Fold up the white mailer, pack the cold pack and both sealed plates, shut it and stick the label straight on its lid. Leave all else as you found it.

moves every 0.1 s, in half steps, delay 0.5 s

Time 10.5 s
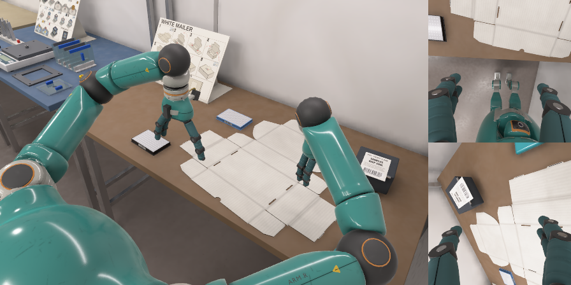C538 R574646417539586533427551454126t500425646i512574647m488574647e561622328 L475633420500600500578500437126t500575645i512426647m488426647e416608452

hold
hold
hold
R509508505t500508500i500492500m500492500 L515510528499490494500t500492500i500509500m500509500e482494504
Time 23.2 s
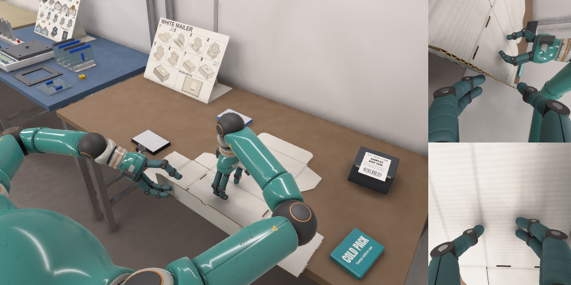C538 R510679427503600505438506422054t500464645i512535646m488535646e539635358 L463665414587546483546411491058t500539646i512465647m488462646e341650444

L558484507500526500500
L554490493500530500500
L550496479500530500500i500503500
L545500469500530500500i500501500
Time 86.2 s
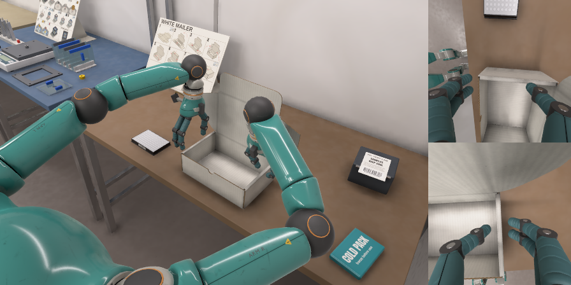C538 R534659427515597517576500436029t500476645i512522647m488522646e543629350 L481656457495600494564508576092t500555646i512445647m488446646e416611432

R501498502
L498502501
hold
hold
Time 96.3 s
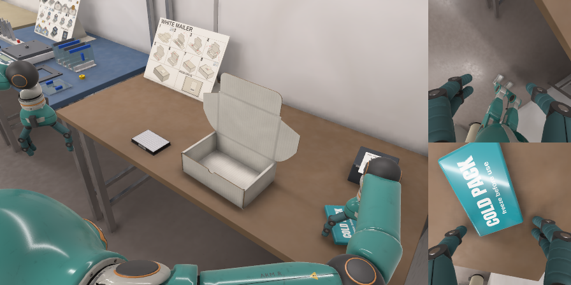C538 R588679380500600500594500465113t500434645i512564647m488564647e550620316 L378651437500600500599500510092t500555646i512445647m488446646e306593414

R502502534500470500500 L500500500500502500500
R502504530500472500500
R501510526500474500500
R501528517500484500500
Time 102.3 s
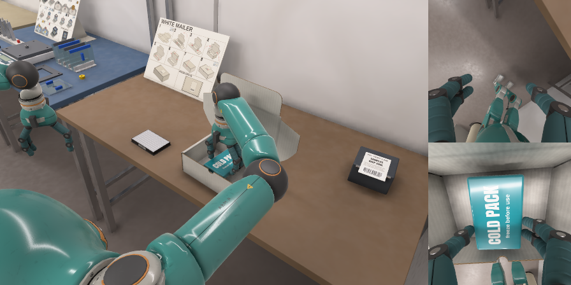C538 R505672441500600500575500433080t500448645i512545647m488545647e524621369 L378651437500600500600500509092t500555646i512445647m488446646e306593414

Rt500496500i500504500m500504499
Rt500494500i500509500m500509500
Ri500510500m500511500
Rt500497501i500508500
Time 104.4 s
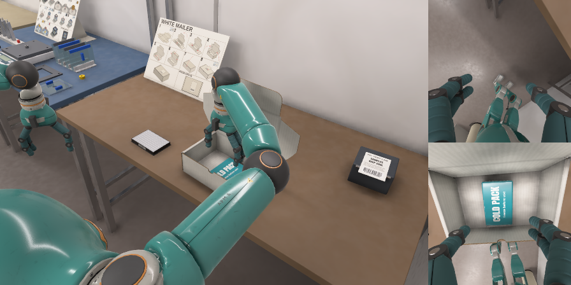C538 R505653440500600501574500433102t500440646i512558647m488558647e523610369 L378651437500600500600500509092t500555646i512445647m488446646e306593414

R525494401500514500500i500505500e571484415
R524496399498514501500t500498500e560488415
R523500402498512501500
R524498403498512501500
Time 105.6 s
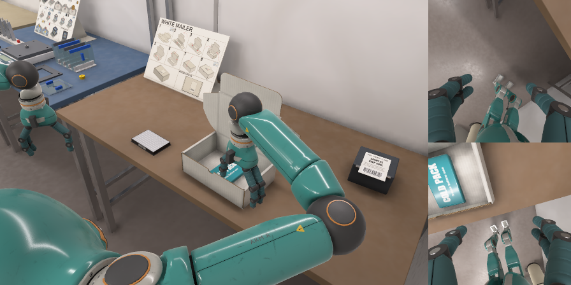C538 R515651395500600501560500420113t500434646i512564647m488564647e547606329 L378651437500600500600500509092t500555646i512445647m488446646e306592413

R522496404498512501500
R521496411500512500500
R512498444
R504500480
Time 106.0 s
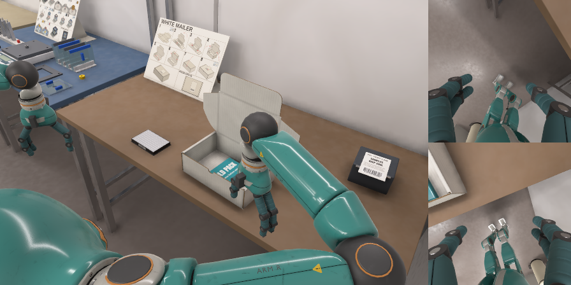C538 R520651374500600501552500414113t500434646i512564647m488564647e549601305 L378651437500600500600500509092t500555646i512445647m488446646e306592413

R502500499498500501500
R501500502
B501500499
B507500497
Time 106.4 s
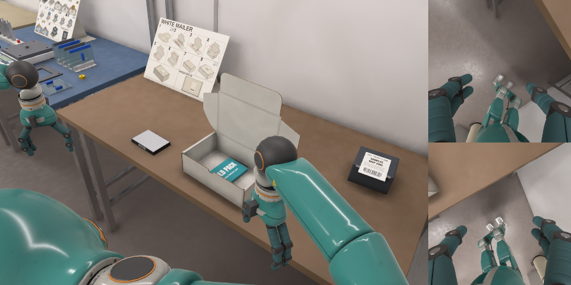C538 R525650357501600501545501411113t500434646i512564647m488564647e543593284 L378651437500600500600500509092t500555646i512445647m488446646e306592413

B519500493
B532499487
B544499482
B553498478
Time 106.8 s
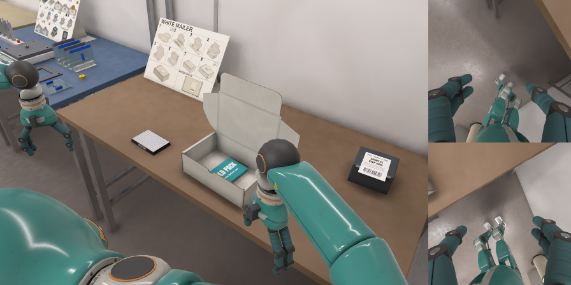C538 R525650356500600500545500411113t500434646i512564647m488564647e543593284 L378651437500600500600500509092t500555646i512445647m488446646e306592414

B560498476
B562498475
B562498474
B559498475
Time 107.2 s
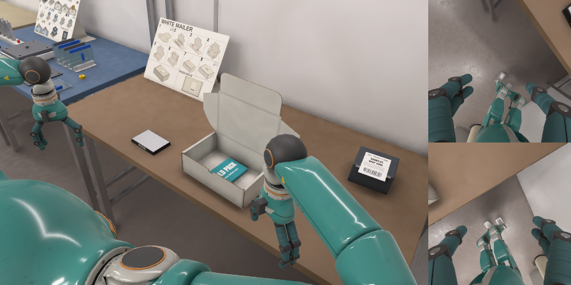C538 R532650363500600500542500409113t500434646i512564647m488564647e548593290 L388651448500600501600500506092t500555646i512445647m488446646e316592428

B552499478
B543499482
B532499487
B519500492
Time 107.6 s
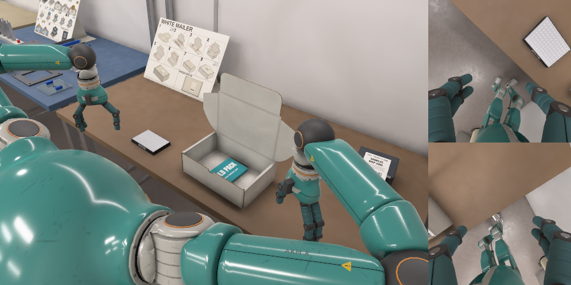C538 R549650376500600500535500406113t500434646i512564647m488564647e559593302 L412651473500600500600500498092t500555646i512445647m488446646e338592457

hold
hold
L515498509500510500500t500502499i500499500m500498500 B500500500
L538500525500522500500t500510499i500490500m500490500
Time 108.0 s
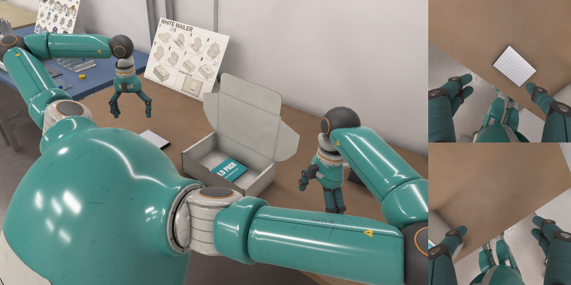C538 R562650386500600500529500404113t500434646i512564647m488564647e568593311 L431651489500600500600500493092t500555646i512445647m488446646e356592478

L547502531500532500500
L541502527500536500500t500508500
L538498525500538500500
L543500527500538500500
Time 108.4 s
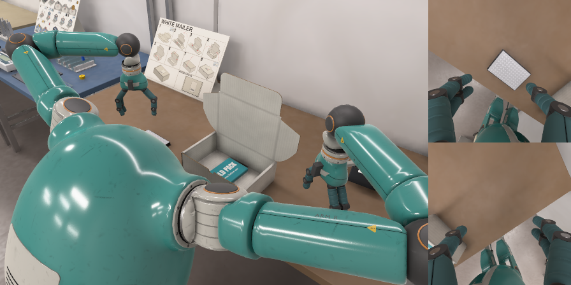C538 R562650385501600500529500404113t500434646i512564647m488564647e569593311 L433651491500600500599500489092t500555646i512445647m488446646e359593481

L547500531500536500500
L547500531502536499500
L546500529502538499500
L546500529500538500500
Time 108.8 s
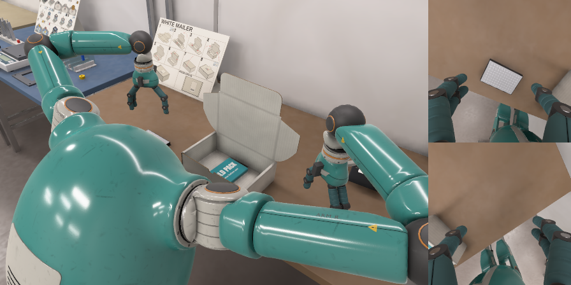C538 R563650386500600500529500404113t500434646i512564647m488564647e569593311 L443651497500600500593500464112t500565645i512436647m488437647e368596489

L547500531500538500500e551508521
L547500531502536499500
L547500531502536499500
L547500531500538500500
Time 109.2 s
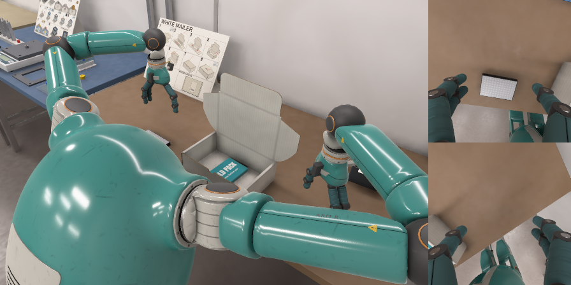C538 R563650386500600500529500404113t500434646i512564647m488564647e569593311 L453651504500600500580500439112t500566645i512436647m488436647e378600495

L546500529500538500500
L546500529502538499500
L547500531502536499500
L547500531500536500500
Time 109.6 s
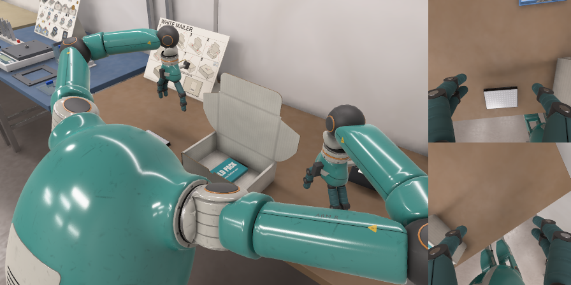C538 R563650386500600500529500404113t500434646i512564647m488564647e569593311 L463651511500600500560500420112t500566645i512436647m488436647e389602499

L546500529500538500500
L547500527502538499500
L550500523502538499500
L551500521500538500500
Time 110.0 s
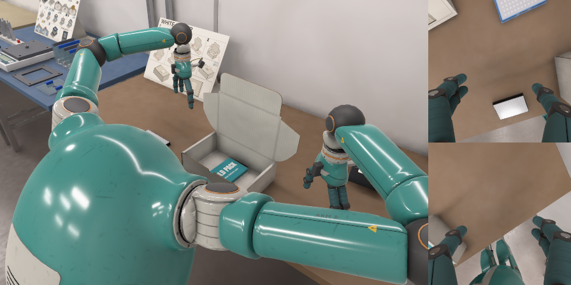C538 R563650386500600500529500404113t500434646i512564647m488564647e569593311 L474651517500600500535499406112t500566645i512436647m488436647e401605502

L550500519500536500500
L551498516502536499500
L554500513502538499500
L553500511502538499500
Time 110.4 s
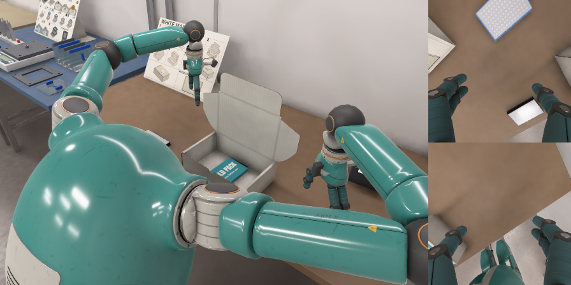C538 R563650386500600500529500404113t500434646i512564647m488564647e569593311 L484651523500600499507499400112t500566645i512436647m488436647e413606502

L553500506502538499500
L553500505502536499500
L551502505500536500500
L548506504500538500500
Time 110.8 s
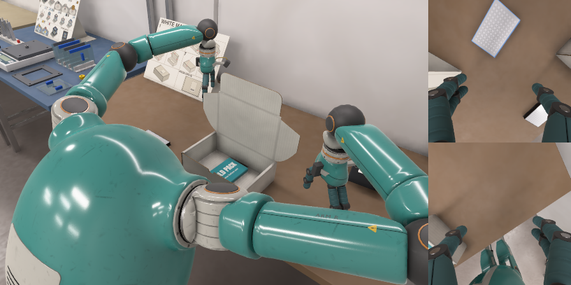C538 R563650386500600500529500404113t500434646i512564647m488564647e569593311 L495651527500600499479499402112t500566645i512436647m488436647e426606501

L546514503502536499500
L541526503502528499500
L532556503500516500500
L519580502
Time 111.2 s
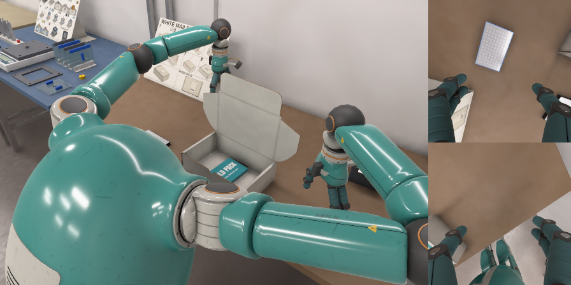C538 R563650386500600500529500404113t500434646i512564647m488564647e569593311 L507651528500600499453499412112t500566645i512436647m488436647e440606496

L508560503
L503520501502500499500
L500500500
hold
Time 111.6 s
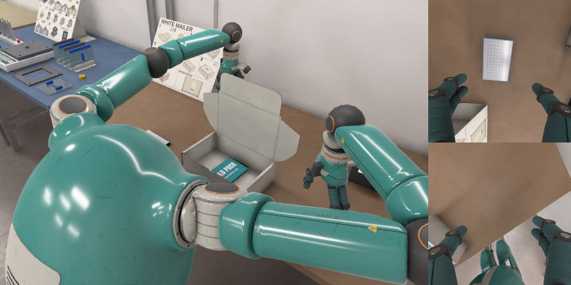C538 R563650386500600500529500404113t500434646i512564647m488564647e569593311 L515658529500600499436499423112t500566645i512436647m488436647e452608490

hold
hold
L498536501500502500500
L496568502500504500500
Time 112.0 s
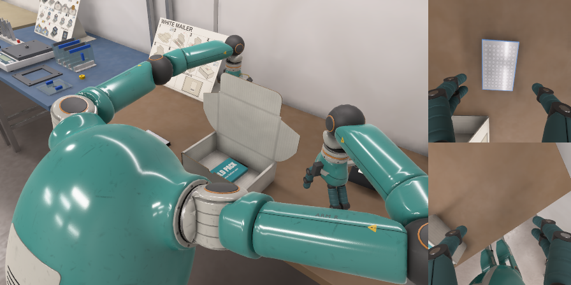C538 R563650386500600500529500404113t500434646i512564647m488564647e569593311 L516665529500600499435500424112t500566645i512436647m488436647e453612490

L496574502
L499554503
L500530500
hold
hold
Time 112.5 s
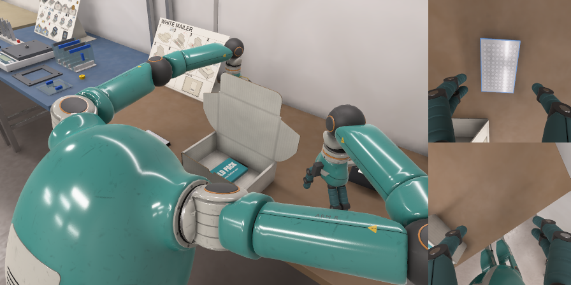C538 R563650386500600500529500404113t500434646i512564647m488564647e569593311 L516673529500600499434499425112t500566645i512436647m488436647e452616491

L500502500
hold
hold
Lt500489500i500508500m500509500
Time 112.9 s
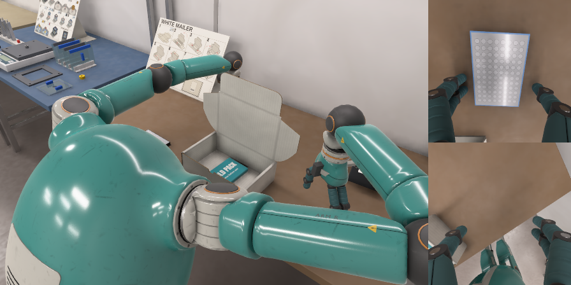C538 R563650386500600500529500404113t500434646i512564647m488564647e569593311 L516680530500600499434500425112t500566645i512436647m488436647e452620491

Lt500486500i500511500m500512500
Li500511500m500512500
Lt500494500i500511500m500512500
Lt500497500i500510500m500505500
Lt500497500i500504500m500505500
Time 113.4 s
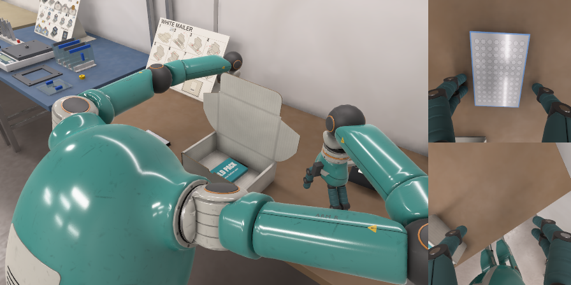C538 R563650386500600500529500404113t500434646i512564647m488564647e569593311 L516681530500600499434500425109t500564646i512437647m488438647e452620491

Lt500494500i500504500m500504500
Lt500500501i500503500m500504500
Lt500492501i500510500m500510500
Lt500483499i500517499m500517499
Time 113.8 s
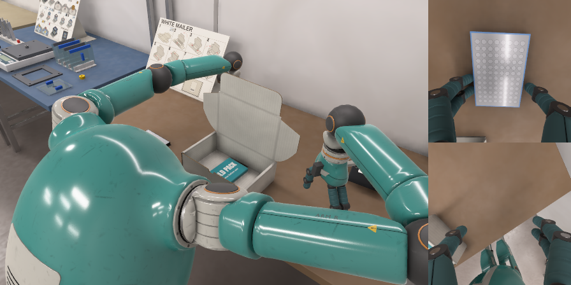C538 R563650386500600500529500404113t500434646i512564647m488564647e569593311 L516681530500600499434500425083t500552646i512451647m488452647e452620491

Lt500479498i500517498
Lt500476497i500519498m500518498
L497476497t500480498i500517498m500517498
L489434490t500483499i500515499m500515499
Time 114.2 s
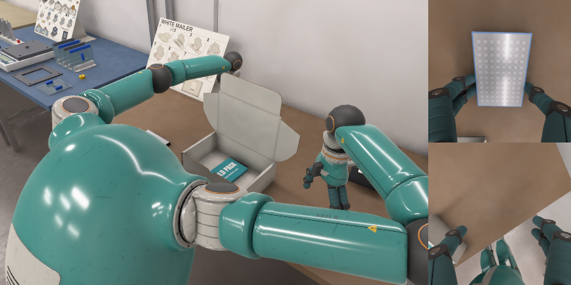C538 R563650386500600500529500404113t500434646i512564647m488564647e569593311 L516680530500600499434500425079t500551646i512454647m488455647e452620491

L482404484t500485499i500513499m500513499
L476396482t500486499i500512499m500512499
L463406486500496500500t500488499i500511499m500511499
L441422492498486501500i500510499m500510499
L419448495498476501500t500489500
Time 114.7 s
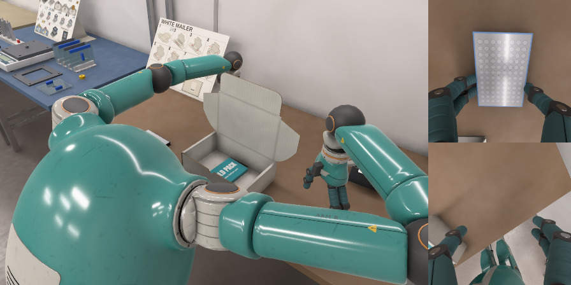C538 R563650386500600500529500404113t500434646i512564647m488564647e569593311 L515677529500600499434500425076t500550646i512456647m488456647e449617493

L403476496498470501500t500489500i500508499m500508499
L399494485498468501500t500490500
L404500467498466501500t500491500i500507500m500507500
L412500448500464500500
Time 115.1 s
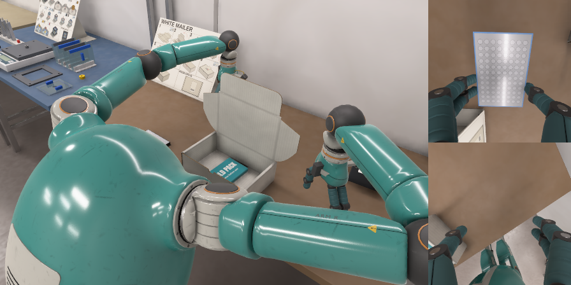C538 R563650386500600500529500404113t500434646i512564647m488564647e569593311 L509656526500600500436500423077t500550645i512456647m488457647e437607497

L421500433500466500500m500506500
L425500422498466501500m500507500e415484492
L430502420498466501500t500490500e422480487
L432500419497468499500
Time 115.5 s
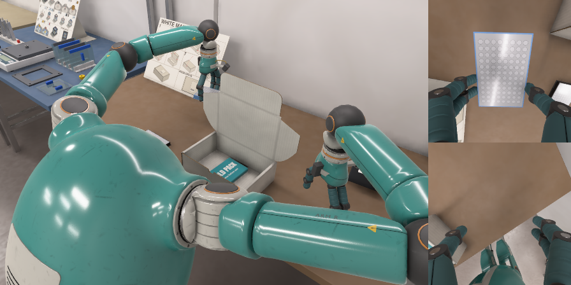C538 R563650386500600500529500404113t500434646i512564647m488564647e569593311 L488651523500600500455500411077t500551645i512456647m488457646e414606502

L434500418497468499500t500489500i500508499m500508499
L448502416496466502500
L474500415497464499500
L510500416497462499500t500490500m500508500
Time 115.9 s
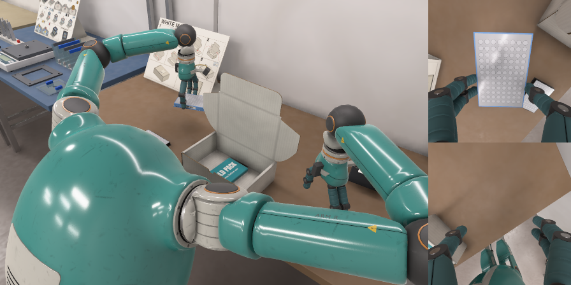C538 R563650386500600500529500404113t500434646i512564647m488564647e569593311 L471651508500600501479501402077t500551645i512456647m488456646e394603501

L545500420498464501500e567498518
L568500423498466501500t500491500i500507500m500507500e598502521
L579500427497466499500e608498515
L580500430499466498500t500492500
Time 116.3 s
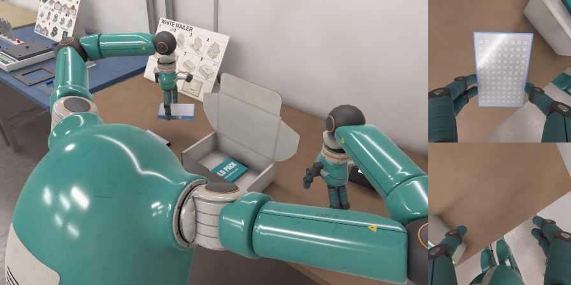C538 R563650386500600500529500404113t500434646i512564647m488564647e569593311 L458651490500600501504501400077t500551645i512456647m488457646e383600497

L580500430499468498500
L580500430499468498500
L582498430499466498500
L582500430500466500500
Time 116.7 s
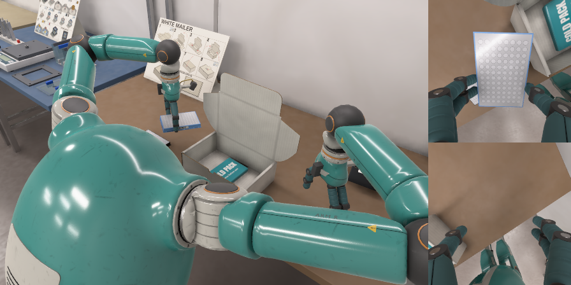C538 R563650386500600500529500404113t500434646i512564647m488564647e569593311 L468651473500600500530500405077t500551645i512456647m488456646e402600501

L580500430500468500500e601486465
L576504435499470498500
L566510442499474498500
L547510459499482498500
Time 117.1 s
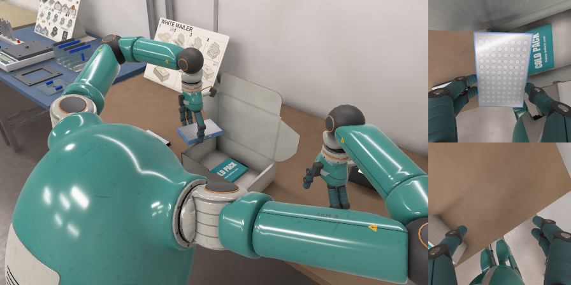C538 R563650386500600500529500404113t500434646i512564647m488564647e569593311 L486651458500600500552500415078t500551645i512456647m488457646e427600499

L522506481499492498500
hold
L498500501
hold
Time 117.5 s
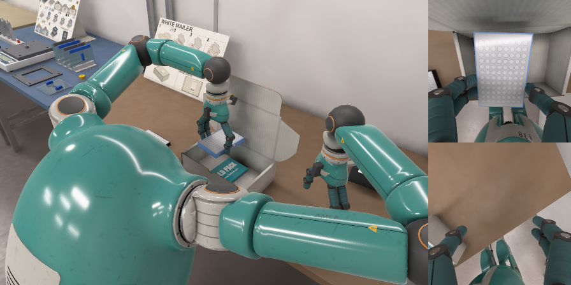C538 R563650386500600500529500404113t500434646i512564647m488564647e569593311 L503652443500600500571500429078t500551645i512456647m488457646e448598491

hold
L500536509
L499572516
L499584512
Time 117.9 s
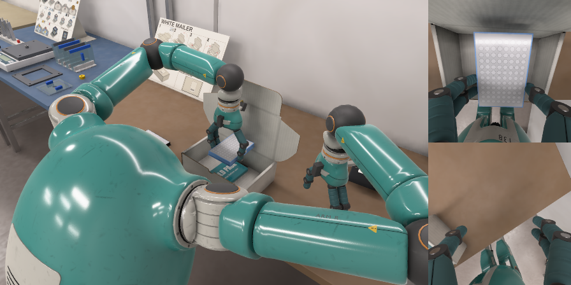C538 R563650386500600500529500404113t500434646i512564647m488564647e569593311 L507653439500600500575500434078t500551645i512456647m488457646e451598489

L500578504
L500564500
L499544498t500493500i500505500m500505500
L499524498t500498500i500502500m500502500
